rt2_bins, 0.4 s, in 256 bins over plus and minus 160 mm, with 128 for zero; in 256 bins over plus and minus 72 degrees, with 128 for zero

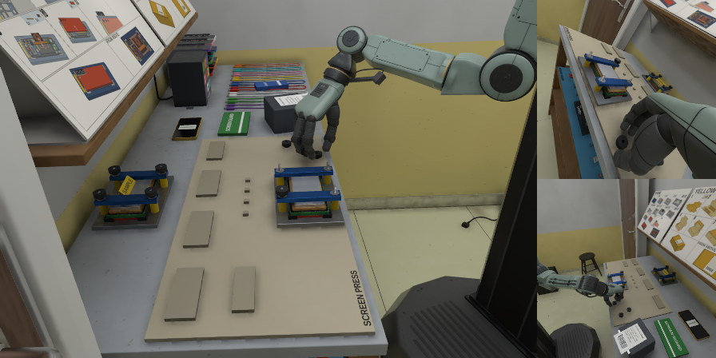R 427 -260 34, 2 1 -100, 96 29 2, 38, tips 19 27 149, 31 85 149, 8 85 150, -14 48 79. Base. Camera 853 602 504, -28 -82 -50, -94 34 -3

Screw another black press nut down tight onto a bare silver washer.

0 128 128 124 128 128 128 176 128 130 128 128 126 128 128 125 128 128 128 128 128 128 128
